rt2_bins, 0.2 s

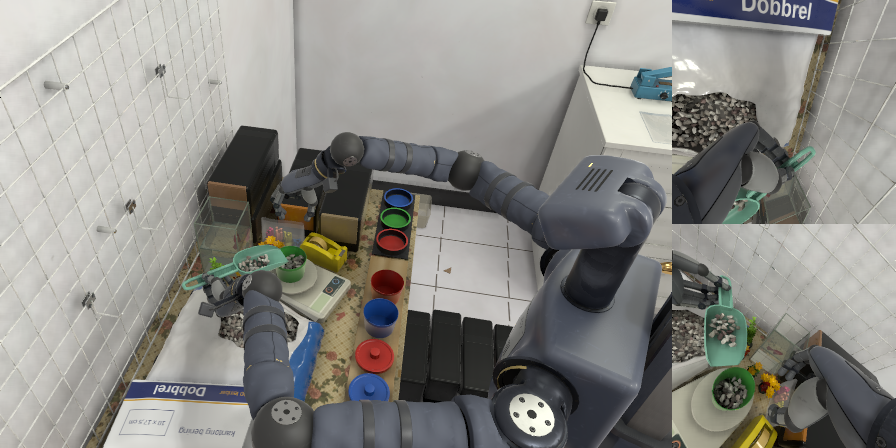R 678 -113 188, 4 4 -100, 93 37 5, 44, tips 15 18 124, 24 76 125, 6 76 125, -10 40 66, -22 39 60. L 738 140 158, 93 -36 -10, 3 -18 98, 0, tips 15 -38 124, 18 -52 125, 4 -50 126, -13 -48 121, -28 -48 109. Base. Camera 125 691 1044, 36 -65 -67, -86 -50 3

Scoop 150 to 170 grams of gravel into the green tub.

0 128 128 128 128 128 128 139 128 128 128 128 128 128 128 128 128 128 128 128 128 128 128 135 114 136 144 120 132 255 128 128 128 128 128 128 128 128 128 128 128 128 128 128 128 128 128 128
